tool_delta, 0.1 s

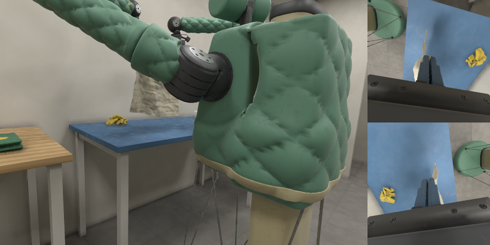R -46 -184 1291, 10 99 9, 69 0 -72, 2. L -268 -182 1076, 2 100 1, -69 0 72, 2. Base. Camera 1040, 1 14 99, 100 -4 0

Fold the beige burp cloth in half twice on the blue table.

R501500500500500500501 L501500499500501500499 B500483500
